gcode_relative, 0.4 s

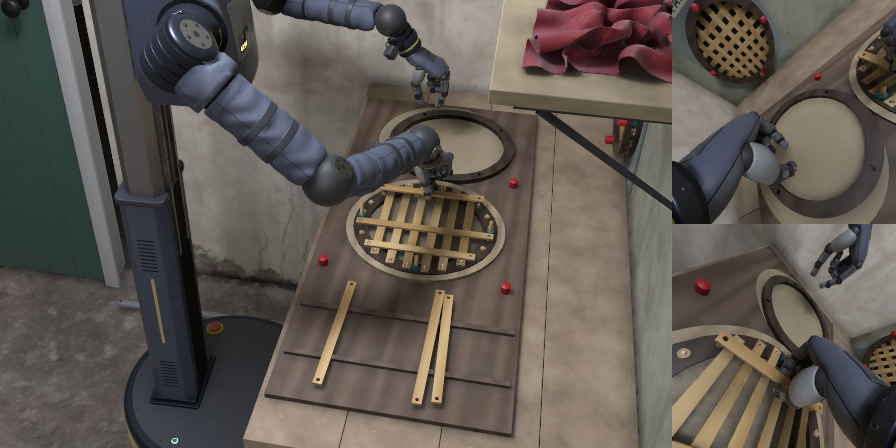R 491 110 50, 14 -1 -99, 6 100 0, 6, tips 15 32 124, 16 60 126, 7 45 63, -10 43 56, -21 40 52. L 468 362 124, 0 0 -100, -100 6 0, 12, tips 15 -28 124, 15 -66 126, 6 -44 74, -10 -40 66, -21 -39 60. Base. Camera 541 -1525 1285, -12 76 -63, 99 15 -1

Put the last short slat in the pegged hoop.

T1 G91 G1 X0.1 Y0.0 Z-7.5 A0.1 B-0.5 C-0.5 S0.0
T2 G91 G1 X0.0 Y0.0 Z0.0 A0.0 B0.0 C0.0 S11.9
